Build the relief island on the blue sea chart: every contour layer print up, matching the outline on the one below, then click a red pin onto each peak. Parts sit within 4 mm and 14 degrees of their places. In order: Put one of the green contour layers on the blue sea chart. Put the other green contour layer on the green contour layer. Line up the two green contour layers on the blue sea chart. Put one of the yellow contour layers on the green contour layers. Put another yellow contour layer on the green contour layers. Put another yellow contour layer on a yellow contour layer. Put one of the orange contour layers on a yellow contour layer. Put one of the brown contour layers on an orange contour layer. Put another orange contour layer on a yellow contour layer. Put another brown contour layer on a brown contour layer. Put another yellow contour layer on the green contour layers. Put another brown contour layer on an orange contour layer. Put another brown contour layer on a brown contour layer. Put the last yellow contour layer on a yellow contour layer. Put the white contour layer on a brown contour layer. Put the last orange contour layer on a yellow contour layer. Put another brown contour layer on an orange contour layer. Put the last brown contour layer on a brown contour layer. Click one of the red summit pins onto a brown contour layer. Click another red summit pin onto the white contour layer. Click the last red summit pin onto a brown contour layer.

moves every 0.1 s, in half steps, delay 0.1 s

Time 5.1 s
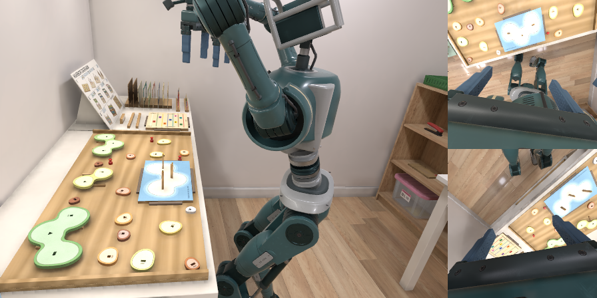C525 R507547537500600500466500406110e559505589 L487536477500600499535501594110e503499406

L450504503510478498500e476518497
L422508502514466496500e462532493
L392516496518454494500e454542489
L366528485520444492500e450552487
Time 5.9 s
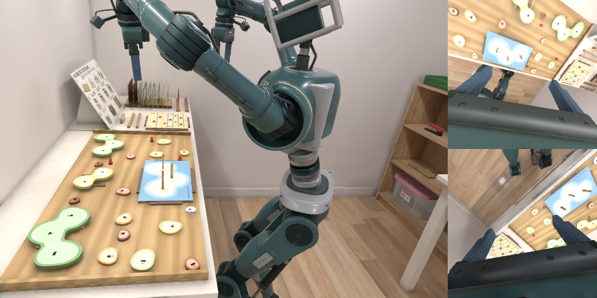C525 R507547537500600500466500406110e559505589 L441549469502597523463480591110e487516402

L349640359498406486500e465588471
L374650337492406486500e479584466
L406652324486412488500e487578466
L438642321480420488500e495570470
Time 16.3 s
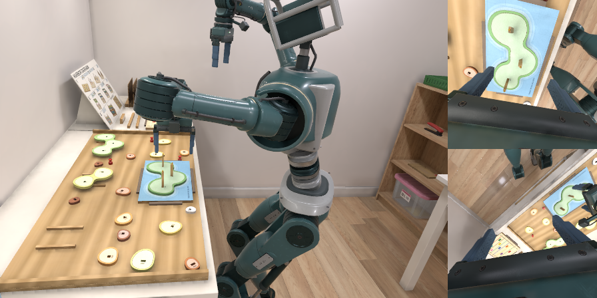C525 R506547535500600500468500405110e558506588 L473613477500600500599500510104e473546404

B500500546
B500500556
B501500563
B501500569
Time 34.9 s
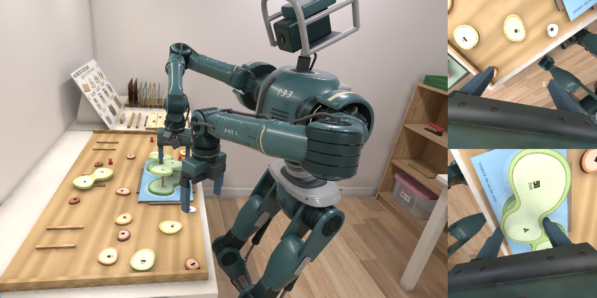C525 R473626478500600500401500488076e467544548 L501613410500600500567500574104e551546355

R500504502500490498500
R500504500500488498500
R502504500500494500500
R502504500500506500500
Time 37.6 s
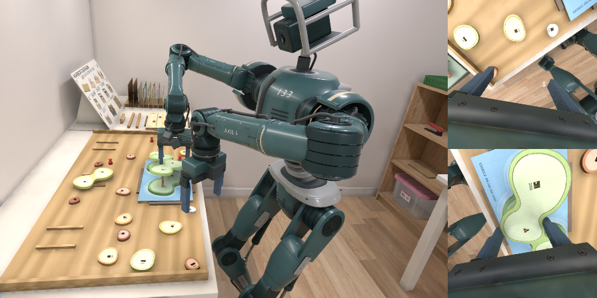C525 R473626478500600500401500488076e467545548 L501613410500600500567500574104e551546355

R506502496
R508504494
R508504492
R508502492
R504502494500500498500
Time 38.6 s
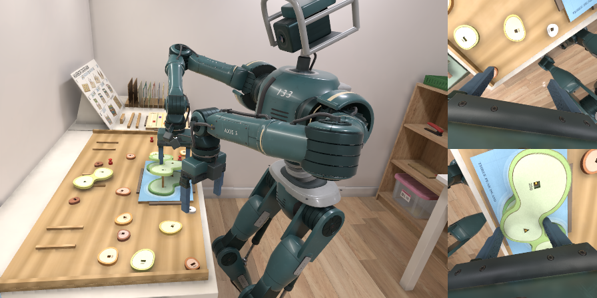C525 R473626477500600501401500488076e466545547 L501613410500600500567500574104e551546355

R500500502500502500500
R500502502500498500500
R500504502500496500500
R500506502
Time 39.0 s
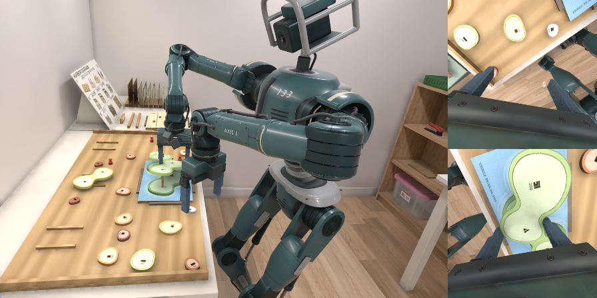C525 R473626477500600500401500488076e466545548 L501613410500600500567500574104e551546355

R500506502500500500500
R500506500500506500500
R500504500500508498500
R500504500500508498500
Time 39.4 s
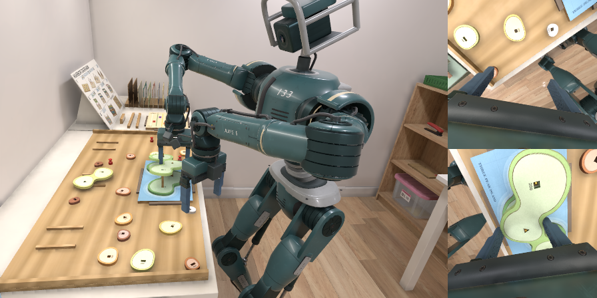C525 R473626477499600500401499488076e466545548 L501613410500600500567500574104e551546355

hold
R500504498
R498504498
R496504498
R496504496
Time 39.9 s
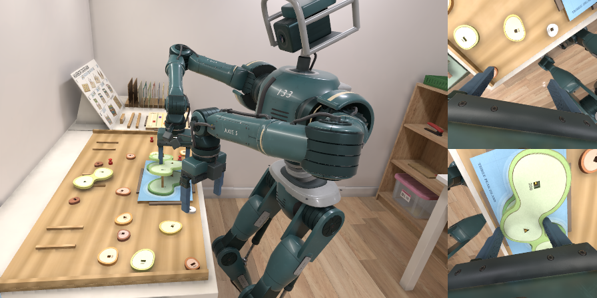C525 R473626477499600500401499489076e466545548 L501613410500600500567500574104e551546355

R494504496
R492504496
R490504496
R490504496500502500500
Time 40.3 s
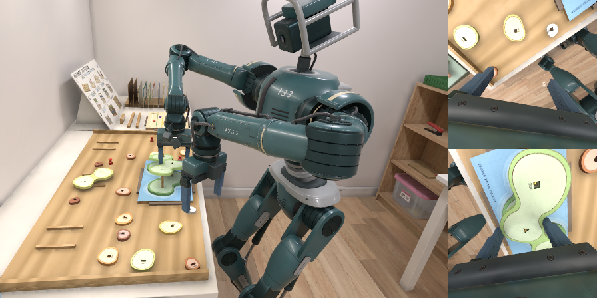C525 R473626477500600500401500489076e466545547 L501613410500600500567500574104e551546355

R492500498500496500500
R496498500500490500500
R498496500
R502498500498496502500
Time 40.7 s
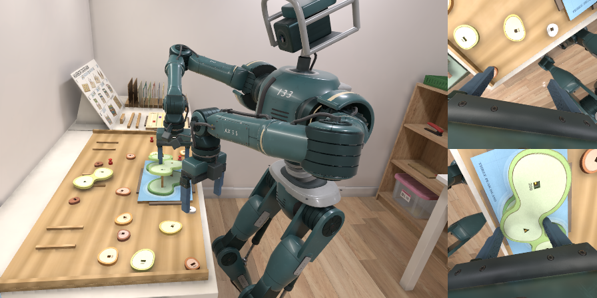C525 R473626477501600501401501487076e466545548 L501613410500600500567500574104e551546355

R502500500498504502500
R500504500500512502500
R500506500500512500500
R500508500
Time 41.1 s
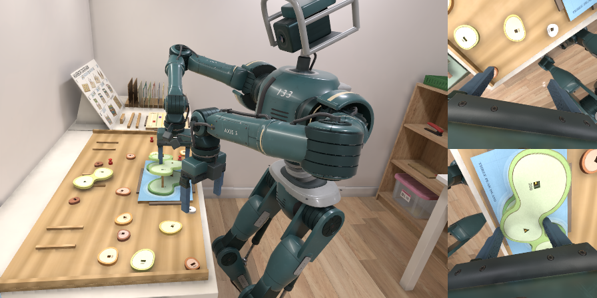C525 R473626477499600500401499488076e466545548 L501613410500600500567500574104e551546355

R500506502500504498500
R500506502500496498500
R500506502500490498500
R500504502500488498500
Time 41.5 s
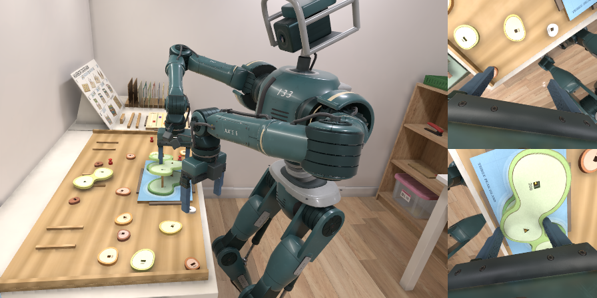C525 R473626477499600500401499489076e466545548 L501613410500600500567500574104e551546355

hold
hold
R498506502500494500500
hold
R498504504
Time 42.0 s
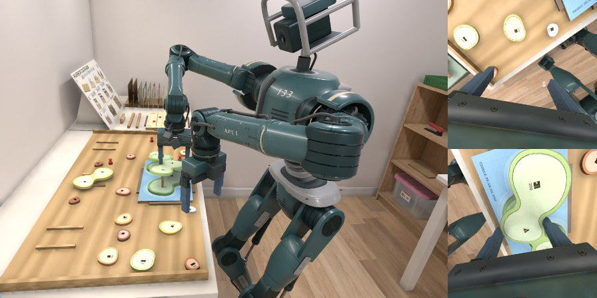C525 R473626478500600500401500486076e466546548 L501613410500600500567500574104e551546355

R496504506
R498504508
hold
R500506508
R500506508502504500500
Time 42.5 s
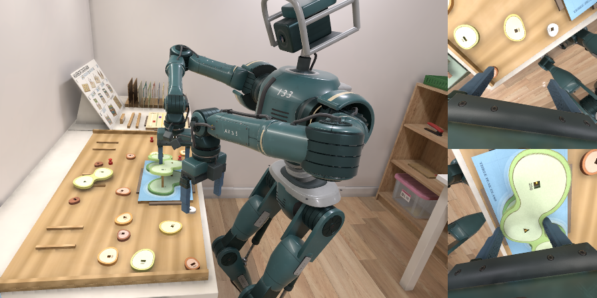C525 R473626478500600499401500486076e467546549 L501613410500600500567500574104e551546355

R500506506502512500500
R502506504502514498500
R502506502
R502504504502502498500
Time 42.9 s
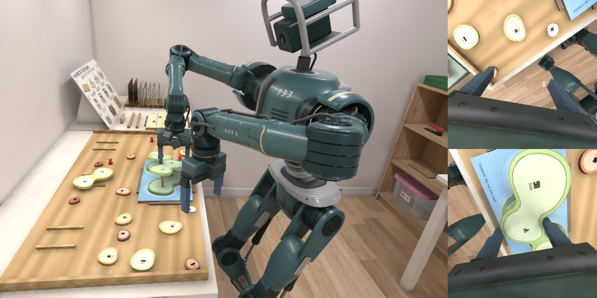C525 R473626478499600499401499488076e467546549 L501613410500600500567500574104e551546355

R500506504502492498500
R500506504502484498500
R500504504502484498500
R500504502502494498500
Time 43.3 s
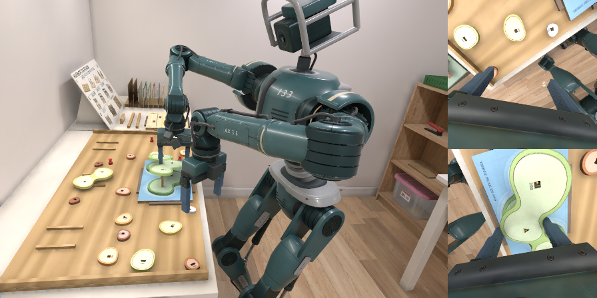C525 R473626478499600499401499484076e467546549 L501613410500600500567500574104e551546355

R502504500502508500500
R502506500502518500500
R502504500502516498500
hold
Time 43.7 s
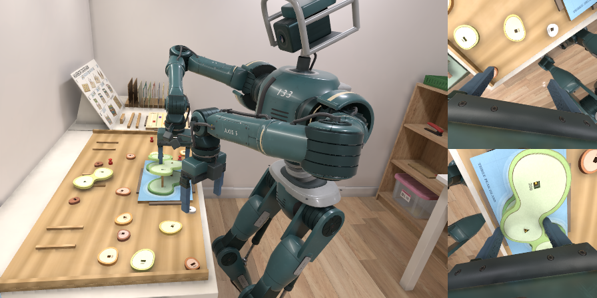C525 R473626477498600500401498489076e466546549 L501613410500600500567500574104e551546355

R502504502500500496500
R502504502500496498500
hold
hold
R502522502502496496500
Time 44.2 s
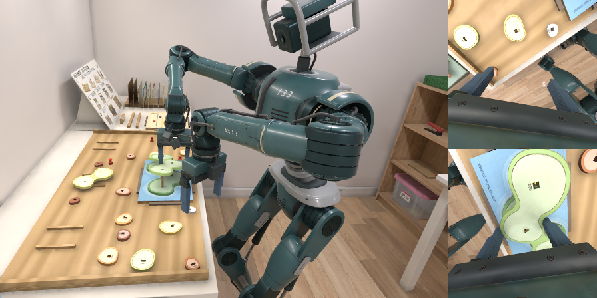C525 R473626478499600500401499489076e466546549 L501613410500600500567500574104e551546355

R502540502
R502556504
R504560506502498496500
R504554506
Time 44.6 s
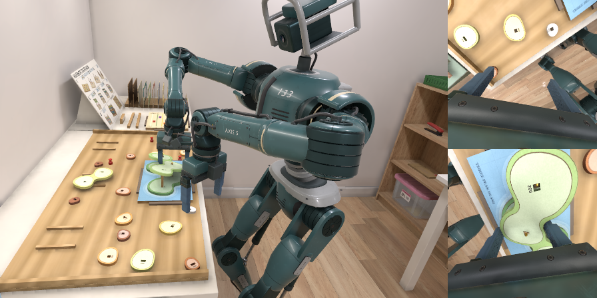C525 R473630477500600500401500487077e466549548 L501613410500600500567500574104e551546355

R502542504500500498515
R502530504
hold
hold
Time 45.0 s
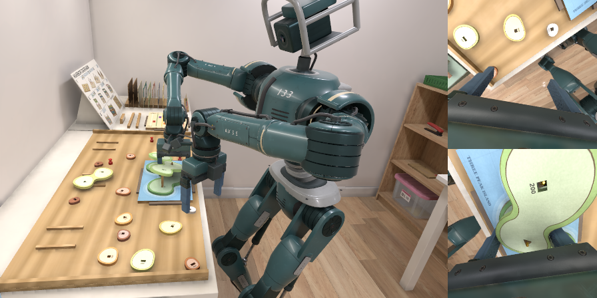C525 R473637478501600500401502487084e465552547 L501614410500600500567500574104e551546355

R496500498
R496484498
R492462498500502500470
R482438496500506500500e508464510
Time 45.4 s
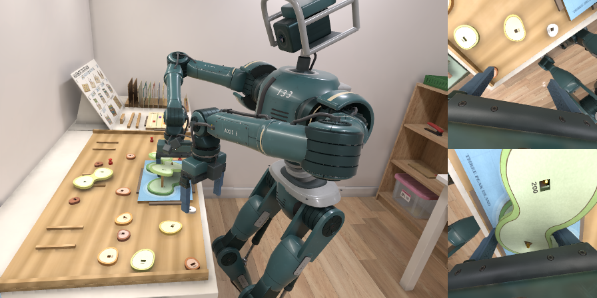C525 R473636478501600500401501487091e465552547 L501613410500600500567500574104e551546355

R464428495500514500500
R428440490500524500500
R396462486500536502500
R368494481498544508500
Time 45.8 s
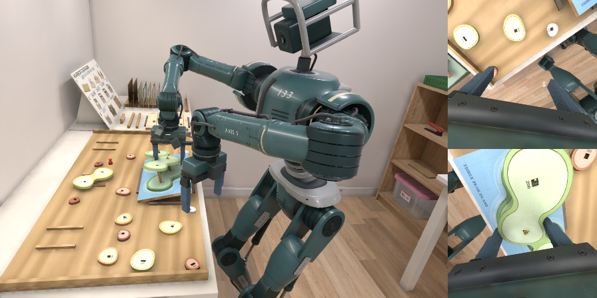C525 R468623477504600501400504495077e467546549 L501613410500600500567500574104e551546355

R358526481500548508500
R352554485504550512500
R542506507502484494500e504494512
hold
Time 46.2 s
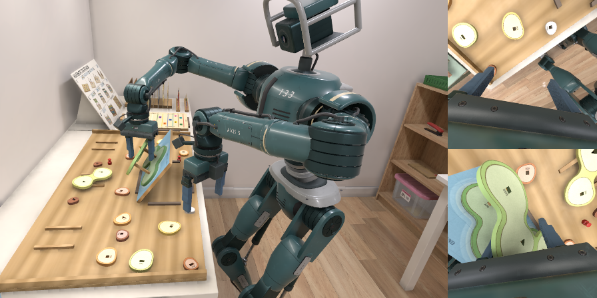C525 R442622473505600499403505525061e465549542 L501614410500600500567500574104e551546355

R612468514498464494500e513474538
Re513474538
R540484505500486498497
R498502500
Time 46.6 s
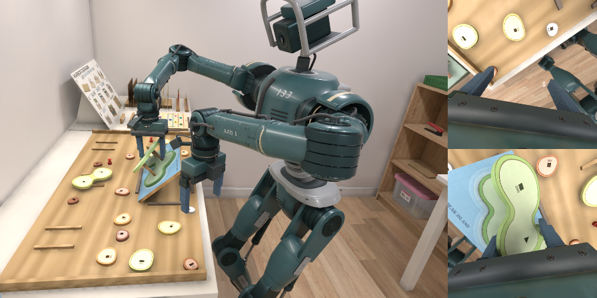C525 R456617475507600499401507509061e466545547 L501613410500600500567500574104e551546355

hold
R500500500500500500508 L500500500
R500502500
R502502500500500500511
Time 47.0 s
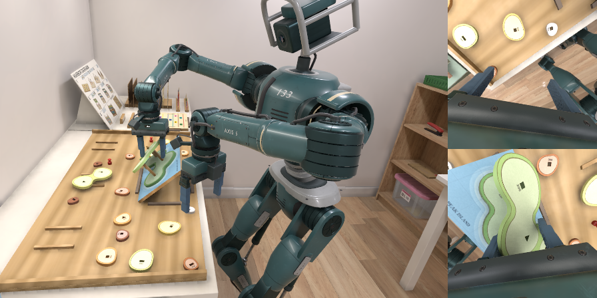C525 R456618475507600499401507509063e466545547 L501613410500600500567500574104e551546355

R502504502500498500500
R502504502500496500506
R504506502500494502500
R506506502500494502507
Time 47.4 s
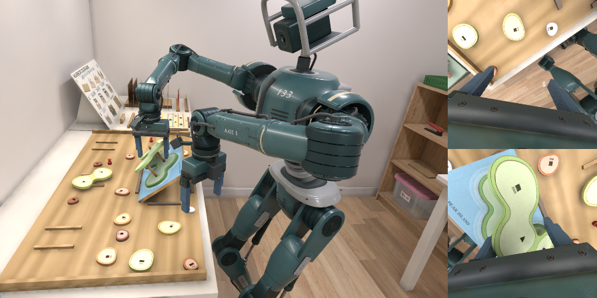C525 R456618475507600500401507508081e466545547 L501613410500600500567500574104e551546355

R506508502500494502500
R506508502500496502506
R508510502500496502500
R508508502500494500505
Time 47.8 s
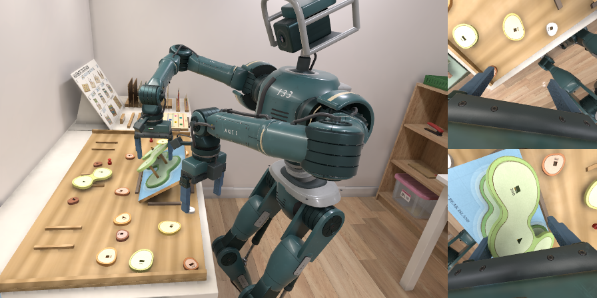C525 R458620475505600500400505503095e466546547 L501613410500600500567500574104e551546355

R506510502500494500500
R506510500500494502500
R506510500500494502500
R508510500
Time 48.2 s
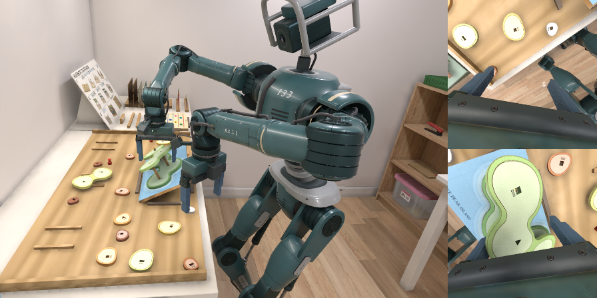C525 R460621475504600500400504499101e466546547 L501613410500600500567500574104e551546355

R508508502500496502500
R506508502500496502500
R506506500
R504504500500498500500
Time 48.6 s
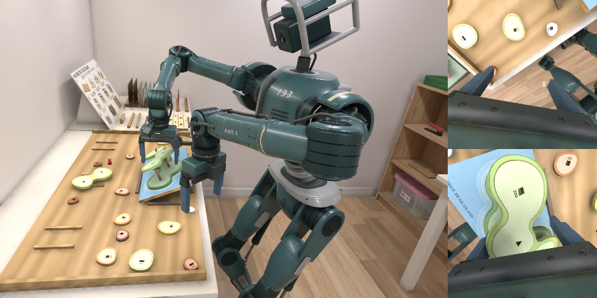C525 R462623475503600500400503496100e466547547 L501613410500600500567500574104e551546355

R502502500
hold
hold
R502502500
R506506498500498500500
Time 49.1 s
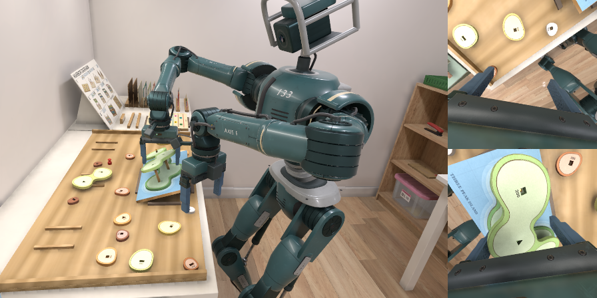C525 R462624475503600500400503495100e466547547 L501613410500600500567500574104e551546355

R508510498
R510512500500498502500
R510512500
R510514498500498502500
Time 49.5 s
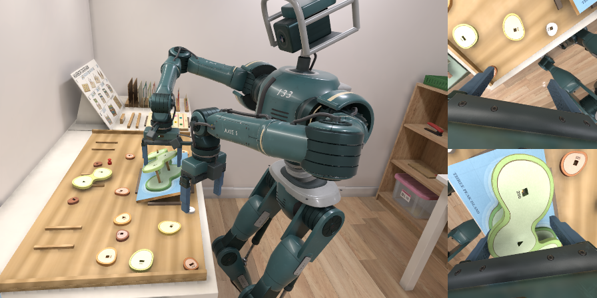C525 R464626475502600500400502494100e466547547 L501613410500600500567500574104e551546355

R510514500
R510514500
R508514500500500502500
R508514500
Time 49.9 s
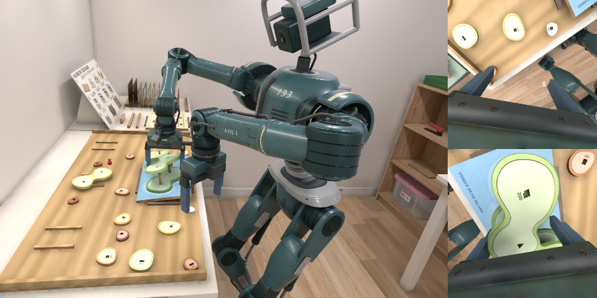C525 R466628475501600500400501493101e465549546 L501613410500600500567500574104e551546355

R506512502500498500500
R504510502
R504510502
R504508502
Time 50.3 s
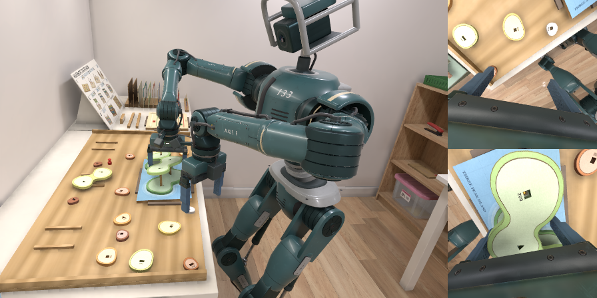C525 R468631475500600500400500492101e465550546 L501613410500600500567500574104e551546355

R502508502
R502508502
R502508500
R504508500
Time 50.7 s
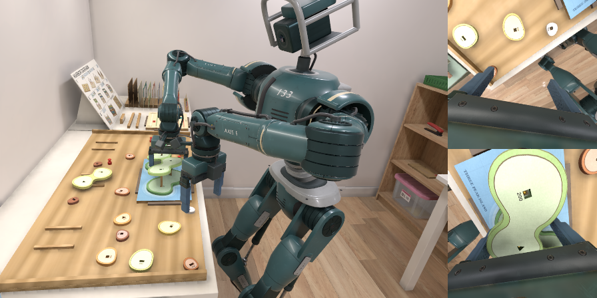C525 R469633475500600500400500492100e465550546 L501613410500600500567500574104e551546355

R504506500
R504506502
hold
hold
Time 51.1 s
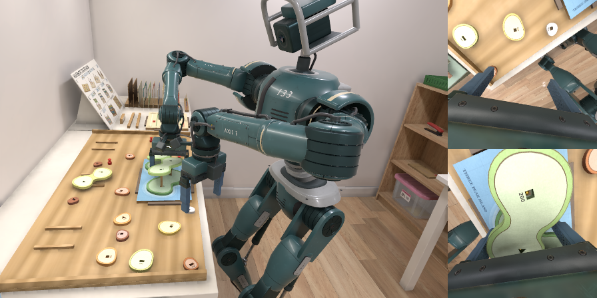C525 R470634475500600500400500492100e465551545 L501613410500600500567500574104e551546355

hold
R506502506502500500508
R510502512504498502500
R512506516
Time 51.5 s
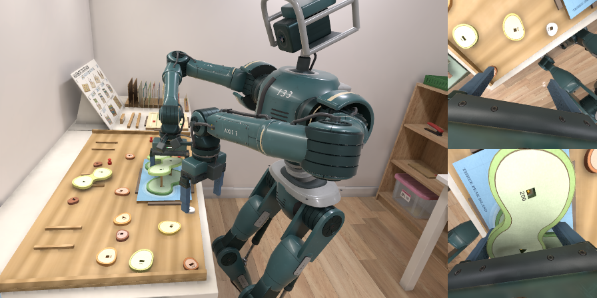C525 R470634476500600501400500492104e465551545 L501613410500600500567500574104e551546355

R510510514
R506512508
R500510502
R500508500
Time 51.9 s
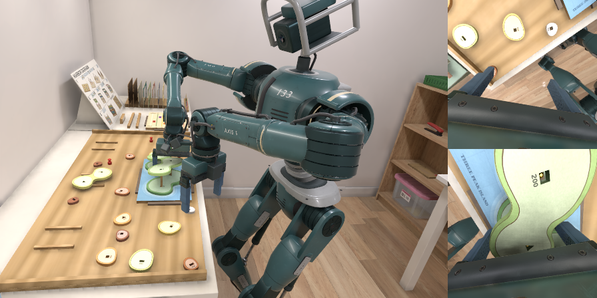C525 R472636479499600502400500491108e465552547 L501613410500600500567500574104e551546355

R500506500
hold
hold
R500500500500500500477
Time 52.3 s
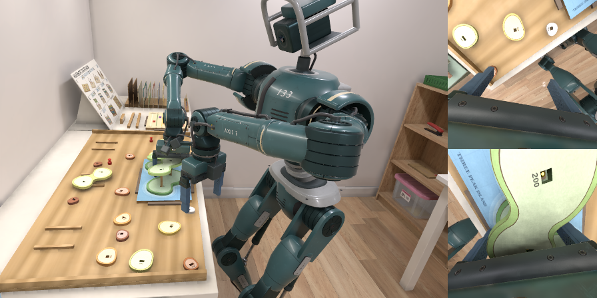C525 R472638479499600502400500491108e465553547 L501613410500600500567500574104e551546355

hold
hold
hold
hold
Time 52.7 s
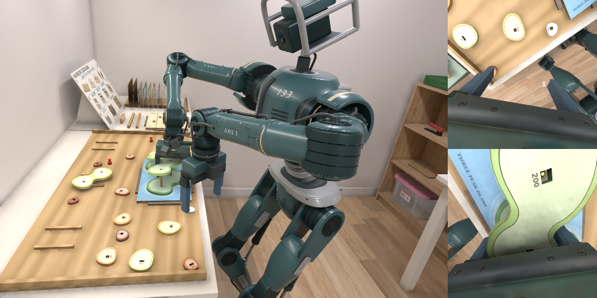C525 R472638479499600502400500491089e465553547 L501613410500600500567500574104e551546355

hold
R500500500500500500496
R502500498
hold
R502500496
R502500496
R502502496
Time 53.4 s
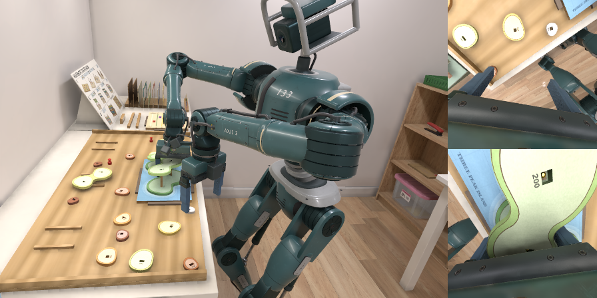C525 R472638478499600502400500491089e465553546 L501613410500600500567500574104e551546355

R502504498498500498500
R502504498496498498500
R500504498496500500512
R500502498498500500500
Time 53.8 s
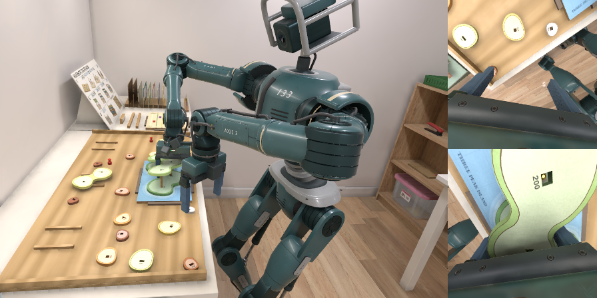C525 R472638478500600500400500491089e465553546 L501613410500600500567500574104e551546355

hold
hold
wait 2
R500492500
R500484500498500498500
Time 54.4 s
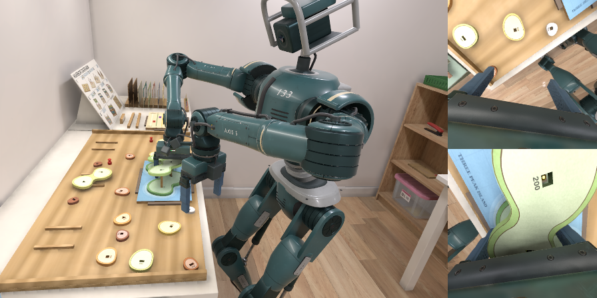C525 R472638478500600500400500491101e465553547 L501613410500600500567500574104e551546355

R500472500496498494500e506482516
R500464500492496492500
R500462500490496488500
R500462500488496486500
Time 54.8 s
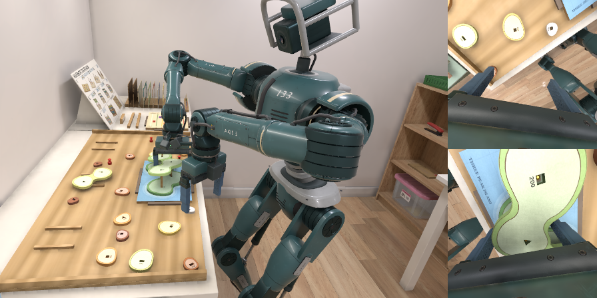C525 R472633478504600497401503489101e466551550 L501613410500600500567500574104e551546355

R500468500488496486500
R500474500490496486500
R500484500494496490500
R500490500496498494500
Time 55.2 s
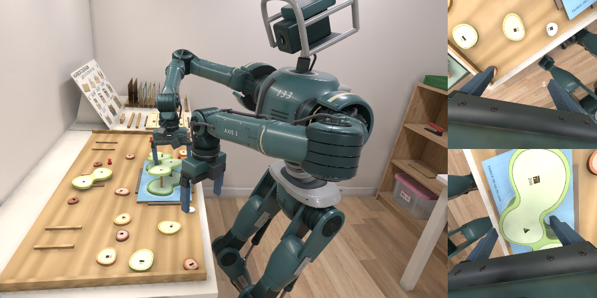C525 R472626478514598488402512486101e468551557 L501613410500600500567500574104e551546355

R500494500496500496500
R500498500498500498500
hold
hold
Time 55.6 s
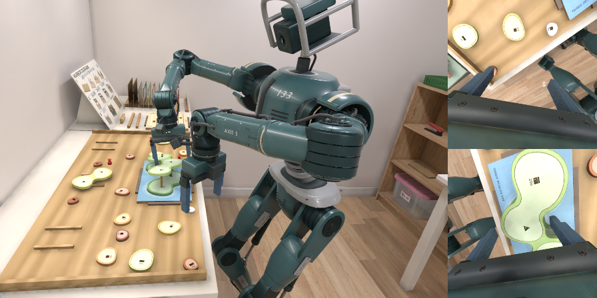C525 R472624478517598486402515485101e469551558 L501613410500600500567500574104e551546355

R500502498502500502492
R498504496504500506464
hold
hold
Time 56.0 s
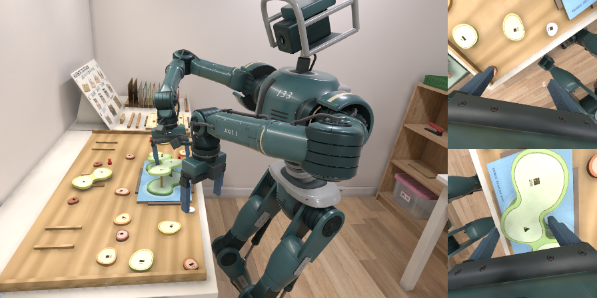C525 R472625477515598487402513485089e468551557 L501613410500600500567500574104e551546355

hold
hold
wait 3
R500500500500498500500
R502500500
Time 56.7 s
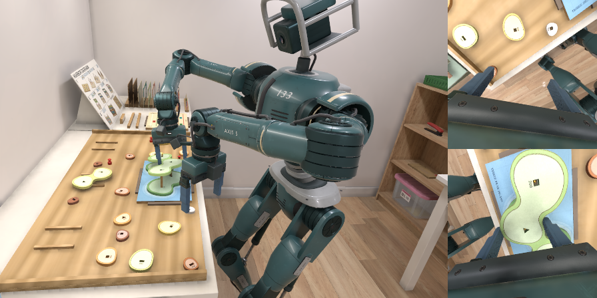C525 R472625477515598488402513485076e468551556 L501613410500600500567500574104e551546355

R502500500500498502500
R500502500502498502500
R500502500504500502500
R500504500504500504500
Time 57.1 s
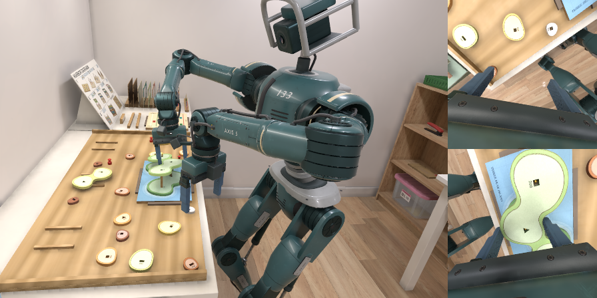C525 R472625477514598489402512484076e468551556 L501613410500600500567500574104e551546355

R500506500504500504500
R500506500504500504500
R500508500504500504500
R500508500504500504500
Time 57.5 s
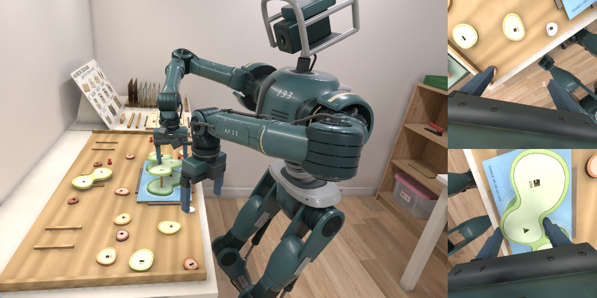C525 R472626477510599491402509484075e468550555 L501613410500600500567500574104e551546355

hold
hold
R500504500502500500500
R500502498504498504500
